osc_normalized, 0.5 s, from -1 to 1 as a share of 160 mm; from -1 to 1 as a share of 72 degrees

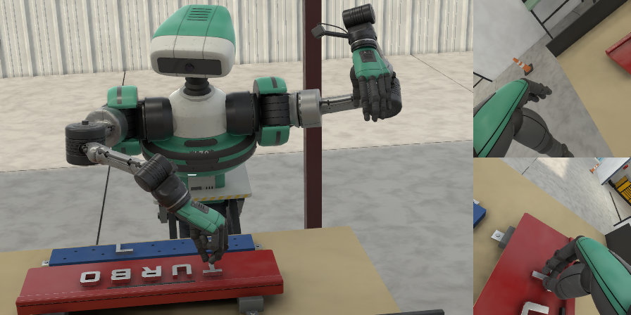R 645 -19 87, 0 0 -100, 17 98 0, 0, tips 15 38 125, 24 54 126, 7 51 126, -10 40 66, -21 39 60. L 447 361 332, 0 0 -100, -100 0 0, 96, tips 15 12 123, 21 -106 124, 4 -106 125, -13 -107 122, -28 -104 102. Base. Camera 2116 -98 811, -94 9 -32, 11 99 -4

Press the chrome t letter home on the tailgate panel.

[-0.003, 0.000, -0.002, 0.000, 0.000, 0.000, 1.00, -0.002, 0.028, -0.011, -0.005, -0.019, -0.010, -0.001, -0.012, -0.009, 0.000, 0.000, -0.021, -0.001, 0.002, -0.016, 0.000, 0.000, 0.000, 0.000, 0.000, 0.000, -1.00, 0.000, 0.000, 0.000, 0.000, 0.000, 0.000, 0.000, 0.000, 0.000, 0.000, 0.000, 0.000, 0.000, 0.000, 0.000, 0.000, 0.000, 0.000]
